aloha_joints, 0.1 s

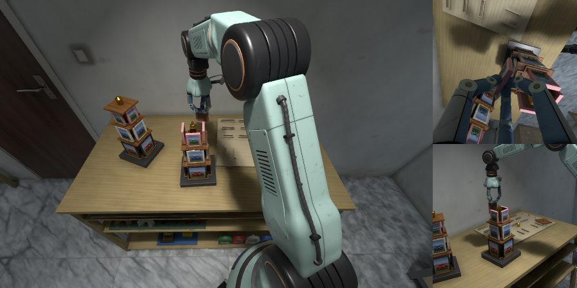R joints 12 29 76 0 69 -145, 564 -116 321, 3 -2 -100, -69 72 -4, 4, tips 0 -15 146, 7 5 144, -5 5 145. Torso joints 312. Base. Head -34 47. Camera 35 165 764, 56 -38 -74, -56 -83 0
[0.201, 0.503, 1.322, 0.006, 1.196, -2.536, 0.03, 0.000, -0.015, 0.146, 0.007, 0.005, 0.144, -0.005, 0.005, 0.145, 0.312, 0.000, 0.000, 0.000, -0.593, 0.826]

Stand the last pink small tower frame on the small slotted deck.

[0.148, 0.442, 1.394, 0.010, 1.191, -2.669, 0.00, 0.001, 0.002, 0.137, -0.007, -0.004, 0.134, 0.012, -0.006, 0.132, 0.312, 0.000, 0.000, 0.000, -0.592, 0.826]
